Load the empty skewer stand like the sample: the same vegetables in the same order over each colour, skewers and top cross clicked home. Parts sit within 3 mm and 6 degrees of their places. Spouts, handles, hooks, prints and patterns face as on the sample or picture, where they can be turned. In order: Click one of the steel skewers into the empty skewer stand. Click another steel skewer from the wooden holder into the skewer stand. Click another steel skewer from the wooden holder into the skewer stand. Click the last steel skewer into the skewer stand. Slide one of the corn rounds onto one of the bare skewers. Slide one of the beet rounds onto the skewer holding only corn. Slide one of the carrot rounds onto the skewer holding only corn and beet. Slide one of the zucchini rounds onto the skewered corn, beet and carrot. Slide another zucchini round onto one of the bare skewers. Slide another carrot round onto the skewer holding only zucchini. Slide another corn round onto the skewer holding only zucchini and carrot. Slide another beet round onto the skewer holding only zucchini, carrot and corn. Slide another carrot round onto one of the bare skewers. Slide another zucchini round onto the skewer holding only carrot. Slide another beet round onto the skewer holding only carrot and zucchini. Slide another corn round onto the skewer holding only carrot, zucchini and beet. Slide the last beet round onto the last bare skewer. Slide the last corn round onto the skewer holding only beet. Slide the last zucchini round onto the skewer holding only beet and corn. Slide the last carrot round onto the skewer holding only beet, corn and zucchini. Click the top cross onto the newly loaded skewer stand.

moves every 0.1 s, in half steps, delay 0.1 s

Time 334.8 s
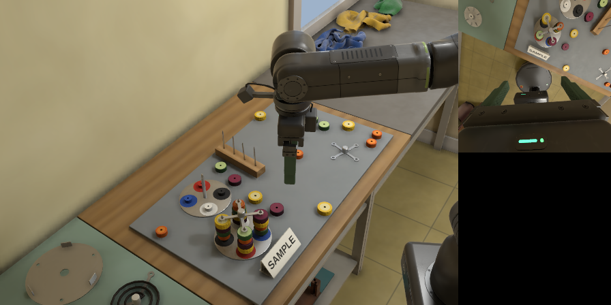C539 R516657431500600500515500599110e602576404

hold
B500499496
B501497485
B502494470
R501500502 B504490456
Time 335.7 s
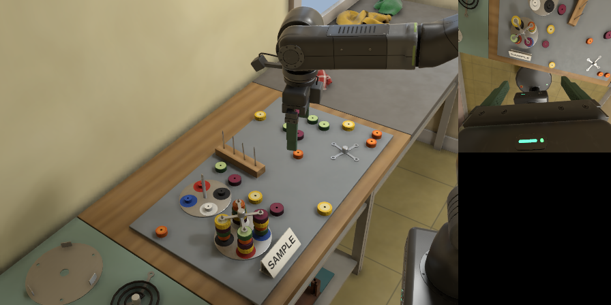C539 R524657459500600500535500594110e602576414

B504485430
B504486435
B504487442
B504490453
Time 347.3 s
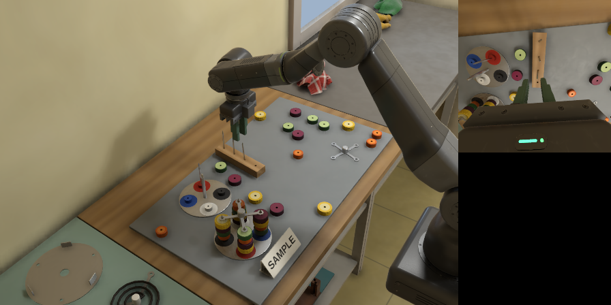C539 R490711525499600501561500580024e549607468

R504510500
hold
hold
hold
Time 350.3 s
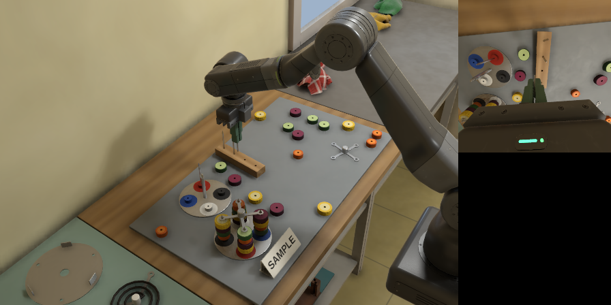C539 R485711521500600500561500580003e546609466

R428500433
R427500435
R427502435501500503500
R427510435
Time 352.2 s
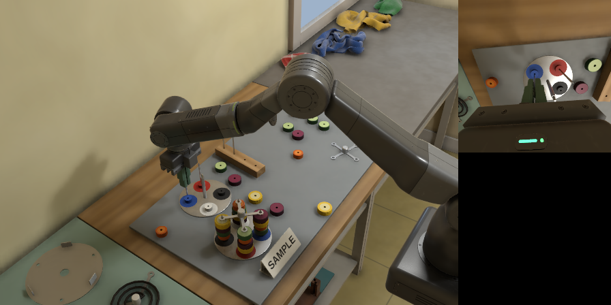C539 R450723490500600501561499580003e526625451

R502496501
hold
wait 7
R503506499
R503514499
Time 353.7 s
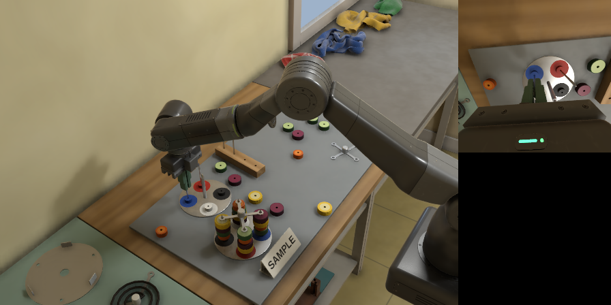C539 R450726490500600501561499580003e525626451

R502510501
hold
hold
R502508501
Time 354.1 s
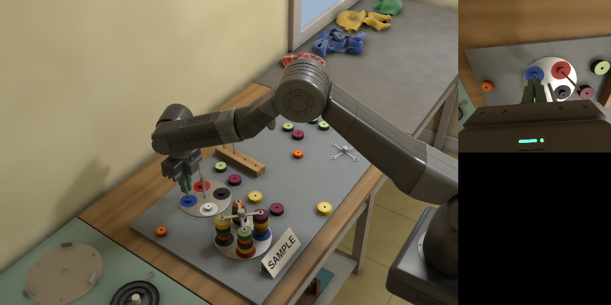C539 R450729490500600500561500580003e524628452

R502514501
R502516501
hold
hold
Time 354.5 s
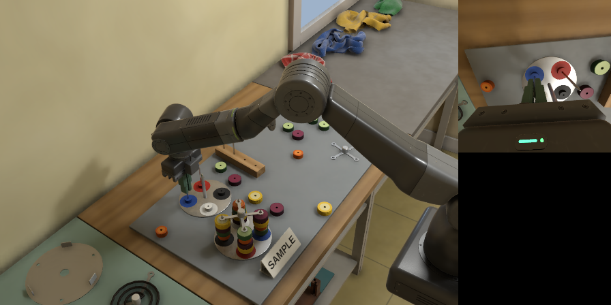C539 R450729490500600500560500580003e524628452

R502508501
R502500501500500500521
hold
R503498499
hold
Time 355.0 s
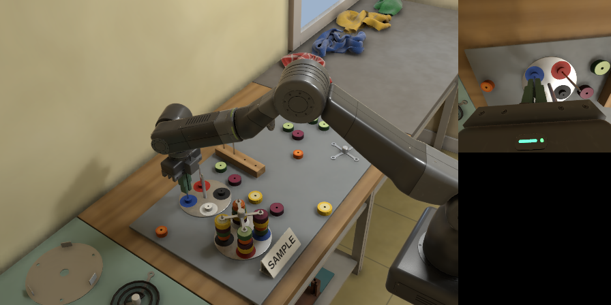C539 R450729490500600500560500580003e524628452

hold
hold
hold
hold
R502482501
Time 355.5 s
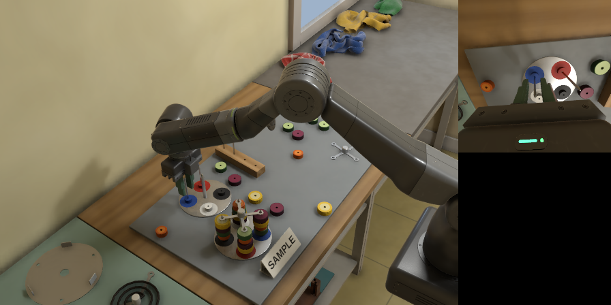C539 R450729490500600500560500580024e524628452

R504464502
R504436502
R507416505
R522420526
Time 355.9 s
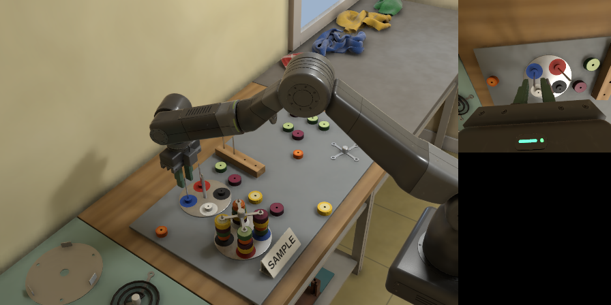C539 R451719490500600501560500580024e526624451

R541438552
R554458568
R560474575
R561486577
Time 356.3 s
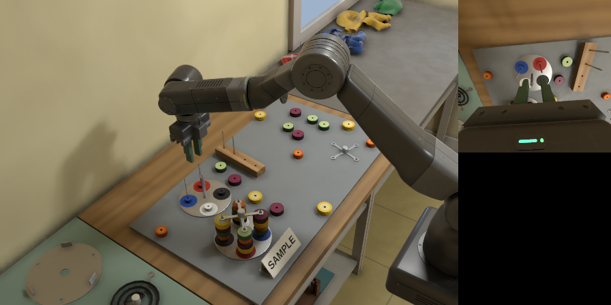C539 R459707502500600500560500580024e533617455

R563492578
R563496578
R561498577
R560502575500500500500
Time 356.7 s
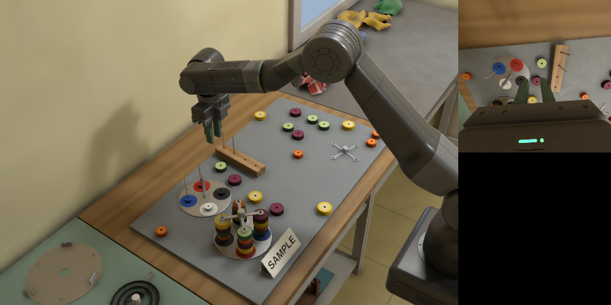C539 R473706519500600500560500580024e540613464

R555510571
R541524552
R527534533
R515530515
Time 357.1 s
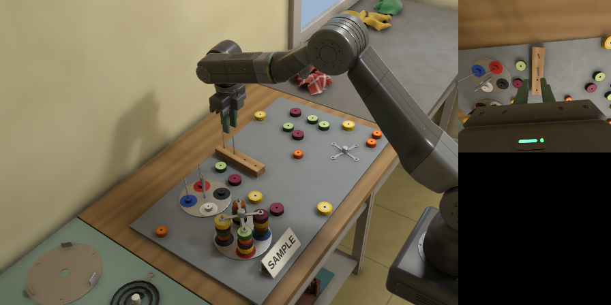C539 R483710533500600500560500580024e544614472

R506520502
R501508498
hold
R501498498500500500500
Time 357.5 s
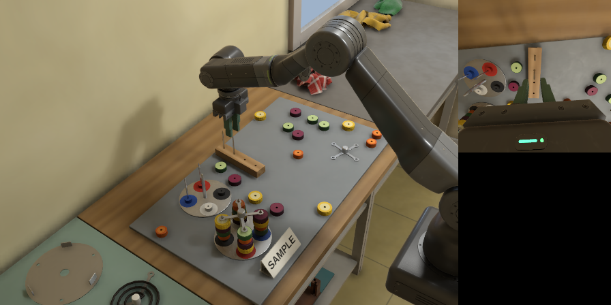C539 R484714534500600500560500580024e543616474

hold
hold
hold
hold
R501500498
hold
R501498498
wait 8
R500516500
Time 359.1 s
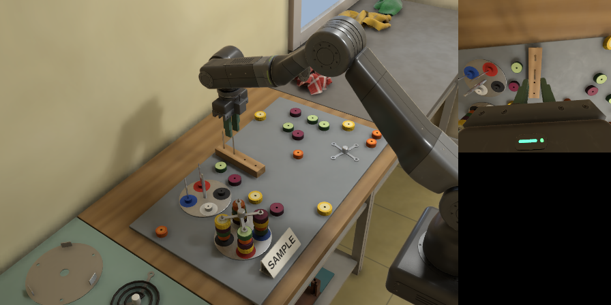C539 R484714534500600500560500580024e543616474

R502534501
R502554501
R503562499500500500485
R501550498
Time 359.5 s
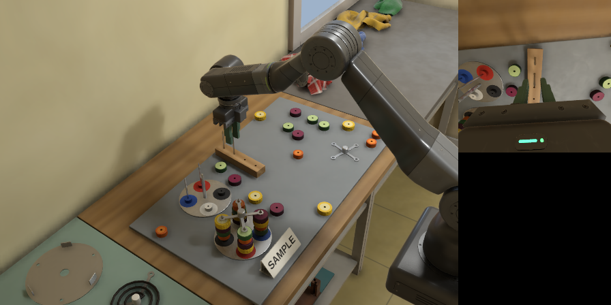C539 R484723534500600500560500580024e541619475

R501532498
R503514499
hold
hold
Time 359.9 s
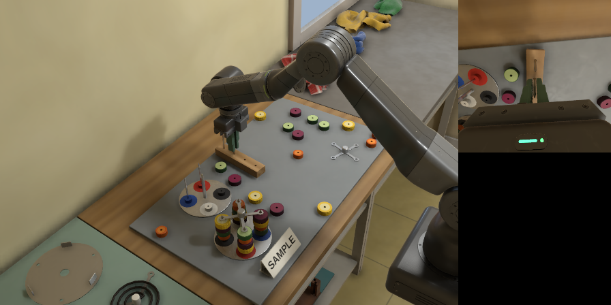C539 R484729534500600500560500580008e539622476

R501498498500500500492
hold
hold
hold
R503480499
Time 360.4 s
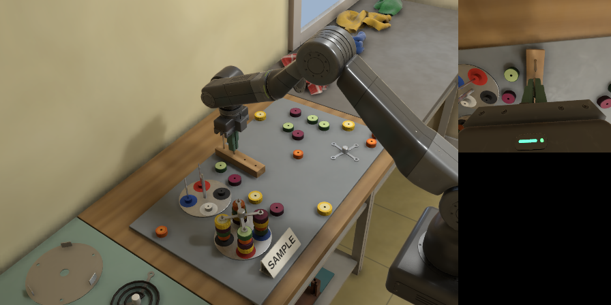C539 R484729534500600500560500580003e539623476

R501456498
R499428493
R497414481
R489434448
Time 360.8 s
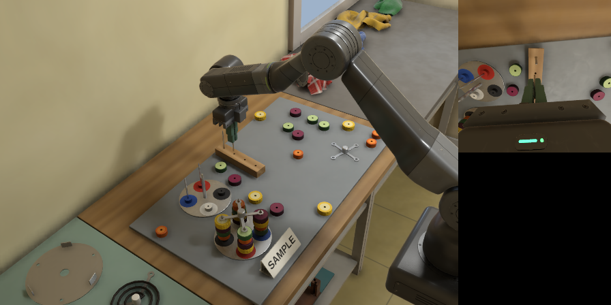C539 R483718533500600500560500580003e541618475

R480468412
R474490396
R475498394
R476508397
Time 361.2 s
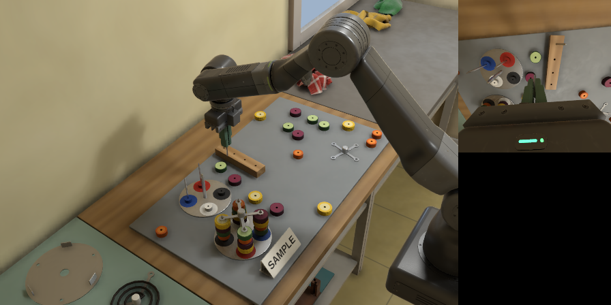C539 R479711514500600500560500580003e543610464

R478520406
R485538433
R492550462
R498542484
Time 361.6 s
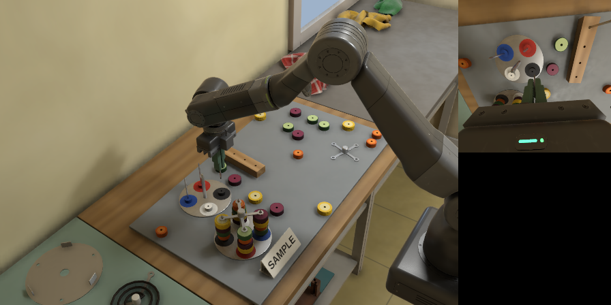C539 R474718497500600500560500580003e540609454

R502526496
R504512502
R504502502
hold
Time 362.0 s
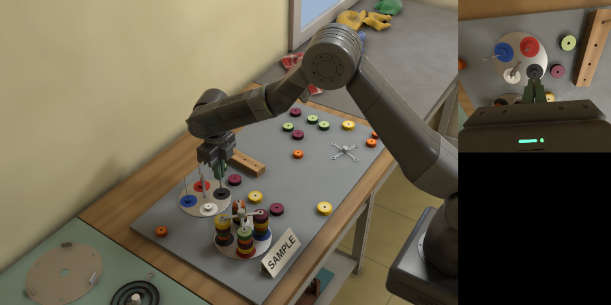C539 R474723496500600500560500580003e538611454

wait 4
R503506499
R501514498
R500516500
R502514501
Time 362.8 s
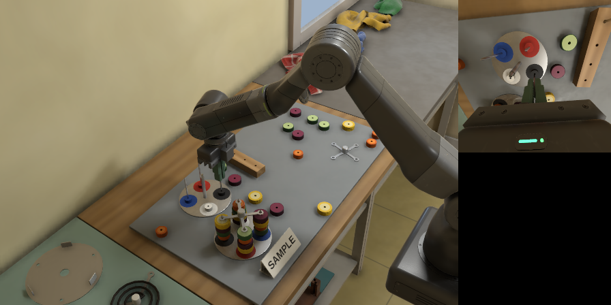C539 R474725496500600500560500580003e537612455

R502516501
R503518499
R503510499
hold
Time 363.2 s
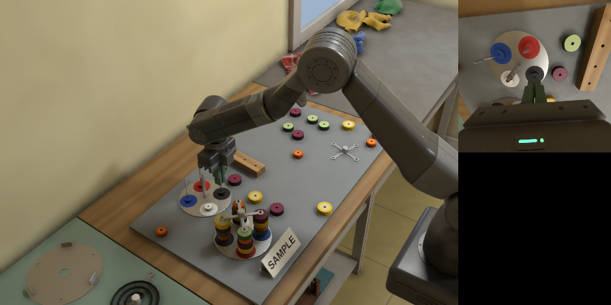C539 R474729496500600500560500580003e536614455

hold
R500508500
R500514500
R502516501
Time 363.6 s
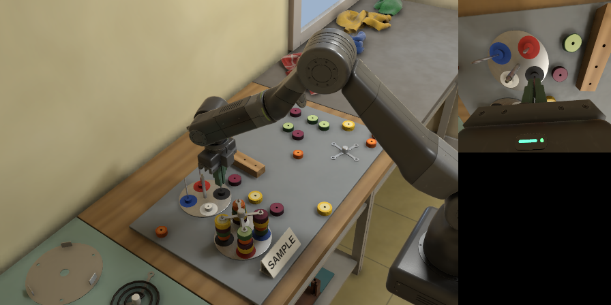C539 R474729496500600500560500580003e536614455

hold
hold
R501508498
R501500498500500500521
hold
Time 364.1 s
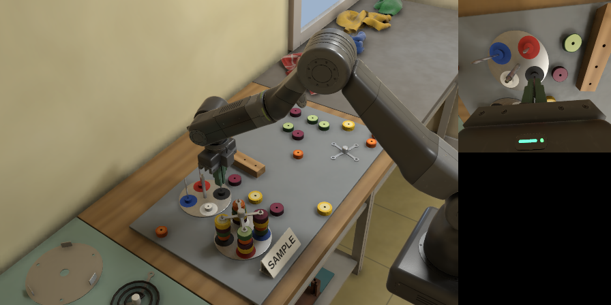C539 R474729496500600500560500580003e535614455

hold
R503498499
hold
hold
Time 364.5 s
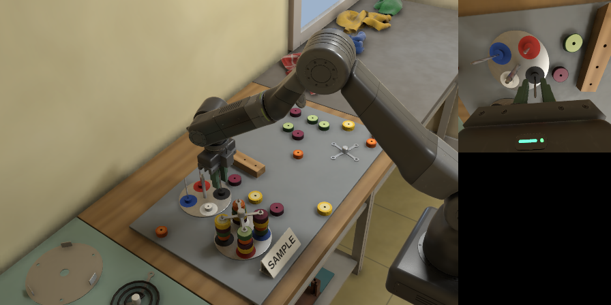C539 R474729496500600500560500580024e536614455

R502498501
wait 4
R502484501
R502464501
R502438501
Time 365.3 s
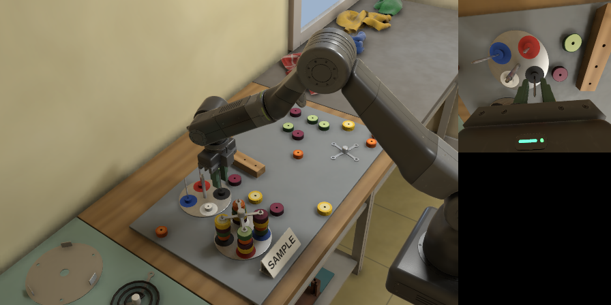C539 R474728496500600500560500580024e536613455

R502420505
R503428534
R505448567
R506470589500500500500
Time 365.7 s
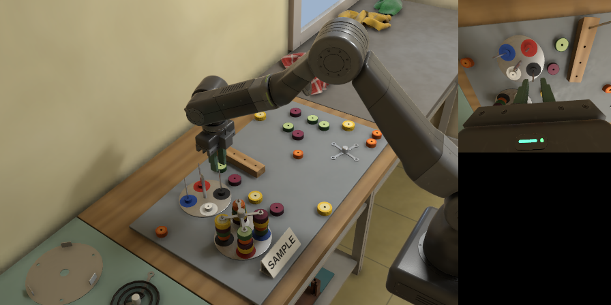C539 R474713499500600500560500580024e541608455

R506482596
R506492596
R506496596
R507498592
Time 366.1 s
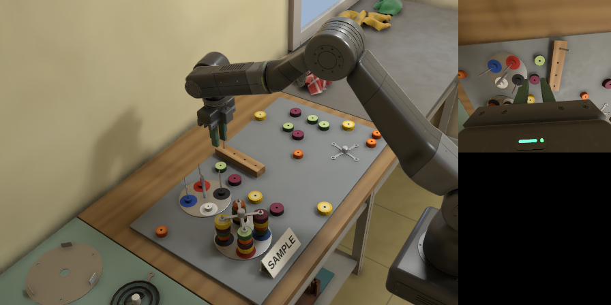C539 R475709519500600500560500580024e541613465

R505502587
R506512570
R503520549
R503518525
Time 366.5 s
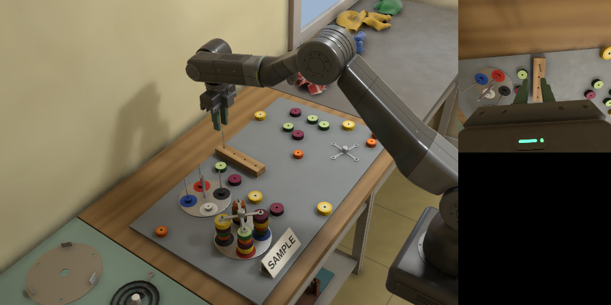C539 R476710538500600500560500580024e539623476

R501516507
hold
R501504498
hold
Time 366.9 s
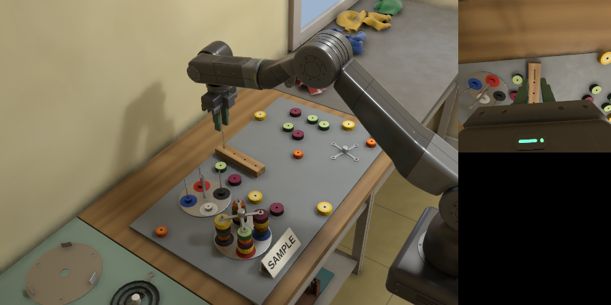C539 R476713541500600500560500580024e538626478

hold
hold
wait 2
R503514499
R503534499
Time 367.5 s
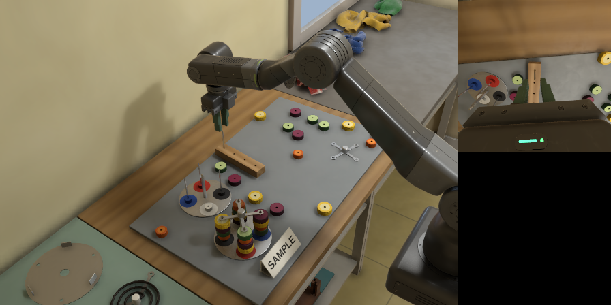C539 R476714541500600500560500580024e538626478

R502552501
R500560500500500500485
R501550498
R501532498
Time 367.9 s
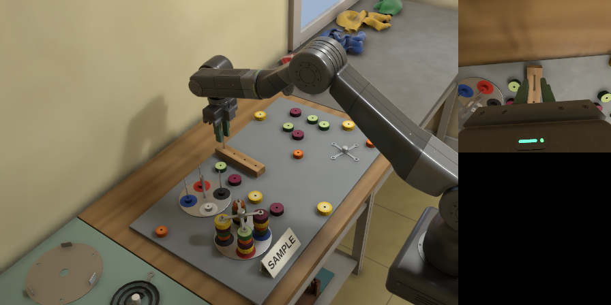C539 R476726541500600500560500580024e536630480

R503514499
hold
hold
R501498498502500501492
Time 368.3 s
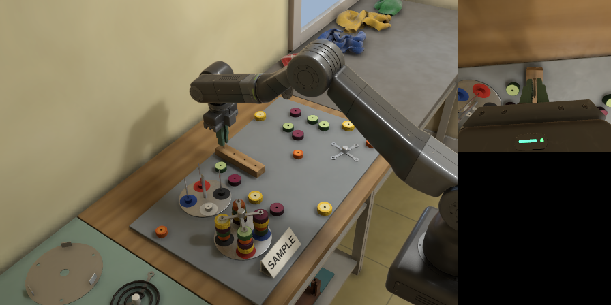C539 R476729541500600500560500580008e535632481

R501498498
hold
hold
R503480499
R503458499
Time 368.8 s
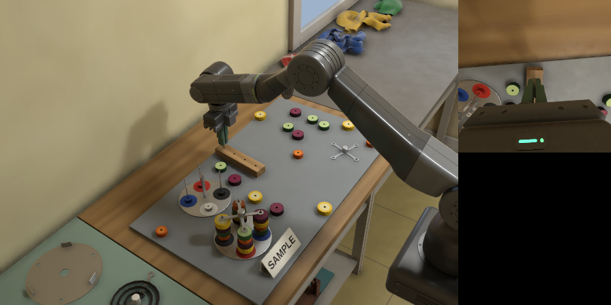C539 R476729541500600501560500580003e535632480

R502430496
R499414487
R492432451
R487466417498500499500
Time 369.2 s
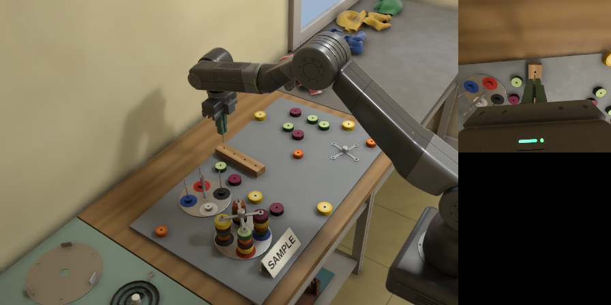C539 R476716540500600501560500580003e538625478

R483488400
R483496395
R483500395
R483502395
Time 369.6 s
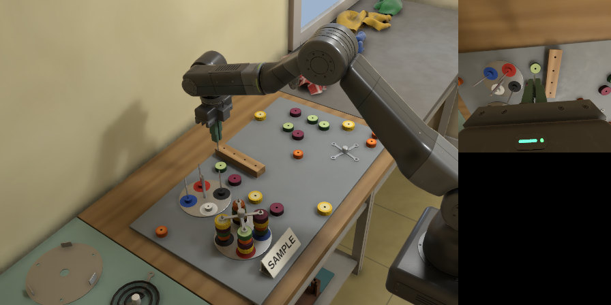C539 R472711520500600500560500580003e538616466

R485504396
R484506398
R483514400
R484522407
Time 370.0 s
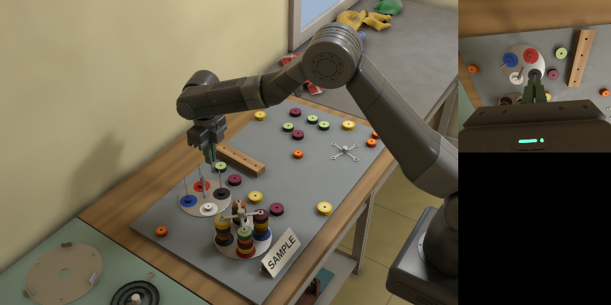C539 R468713498500600500560500580003e538611454

R490532431
R495540455
R498536478
R500522494
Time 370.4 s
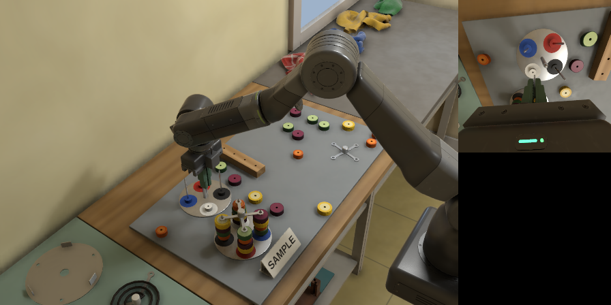C539 R465720482500600500560500580003e535611447

R504510502
hold
R502498501
hold
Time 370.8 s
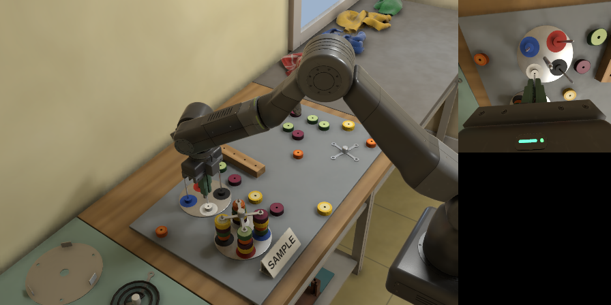C539 R465723481500600500560500580003e534613447

hold
hold
hold
hold
hold
hold
R504498502
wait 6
R503506499
R503514499
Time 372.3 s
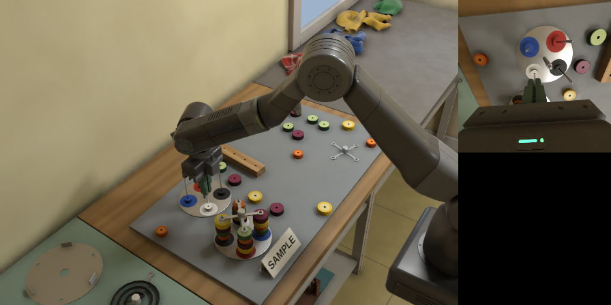C539 R465723481500600500560500580003e534613447

R503516499
R502514501
R502516501
R502518501
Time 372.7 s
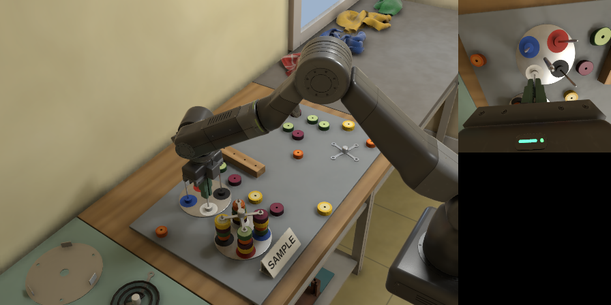C539 R465726481500600500560500580003e533614447

R503510499
R503502499
hold
hold
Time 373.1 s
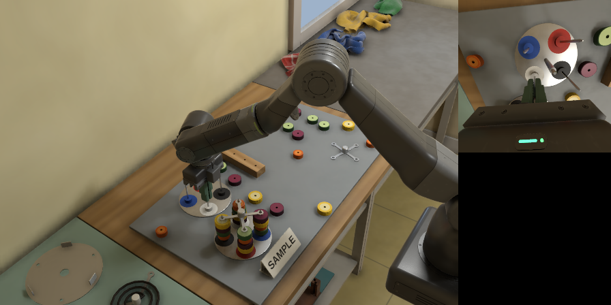C539 R465729481500600500560500580003e532615447

R503508499
R503514499
R503516499
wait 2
R503508499
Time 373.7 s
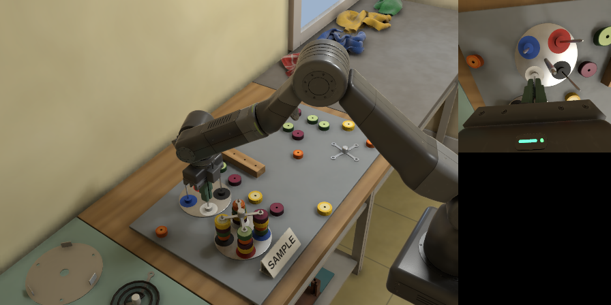C539 R465729481500600500560500580003e532616447

R503500499500500500521
hold
R503498499
hold
